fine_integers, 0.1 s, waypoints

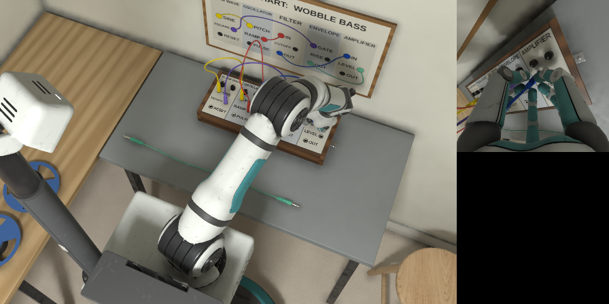R 682 -102 909, 30 26 -92, -95 -3 -32, 21, tips 0 -21 146, 17 -6 145, 10 14 145, -11 14 145, -21 -6 146. Base. Camera -238 -257 2347, 43 22 -88, 41 -91 -3
68224,-10219,90930,-19980,18610,-629,2144,0,-2142,14643,1691,-632,14475,1045,1380,14478,-1082,1366,14502,-2148,-576,14580,0,0,0

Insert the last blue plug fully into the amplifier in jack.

68227,-10207,90917,-19974,18615,-624,1378,0,-1373,14583,1403,-506,14617,881,1182,14615,-801,1146,14641,-1673,-517,14631,49,-34,0
